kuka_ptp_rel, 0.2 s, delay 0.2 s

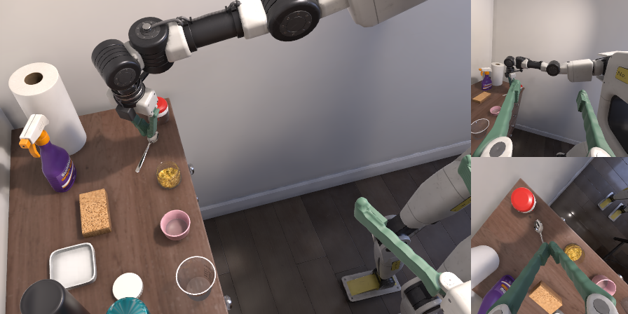R joints 82 6 -6 23 -21 -91 -36, 726 -366 112, -11 -15 -98, -80 60 0, 0. L joints 48 58 -17 127 -42 32 -99, 427 142 481, 5 -100 -7, -99 -6 15, 124. Torso joints 535. Camera 706 338 905, -16 -57 -80, -96 28 0

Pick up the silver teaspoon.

R: PTP_REL {A1 -0.43, A2 0.85, A3 5.68, A4 0.95, A5 -3.26, A6 2.66, A7 -2.64}
R: GRIP(18.0)
L: PTP_REL {A1 -0.11, A2 0.08, A3 0.08, A4 0.02, A5 0.06, A6 0.09, A7 -0.01}
